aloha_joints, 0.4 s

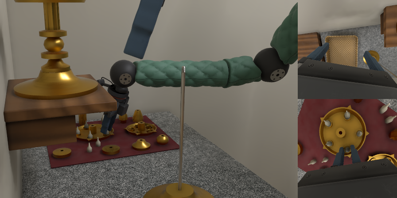R joints 14 27 -5 80 15 -76 38, 790 -544 792, 27 -20 -94, -60 -80 0, 21. L joints 51 33 -51 109 42 -102 40, 803 141 1155, 35 5 -93, -19 -97 -13, 110. Torso joints 916. Base. Camera 876 545 1205, -20 -94 -27, -98 21 0
[0.883, 0.582, -0.894, 1.899, 0.734, -1.786, 0.707, 1.00, 0.246, 0.465, -0.086, 1.392, 0.264, -1.332, 0.659, 0.19, 0.916, 0.000, 0.000, 0.000]

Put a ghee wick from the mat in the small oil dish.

[0.883, 0.582, -0.894, 1.898, 0.734, -1.786, 0.706, 1.00, 0.251, 0.468, -0.085, 1.422, 0.266, -1.368, 0.664, 0.19, 0.916, 0.000, 0.000, 0.000]
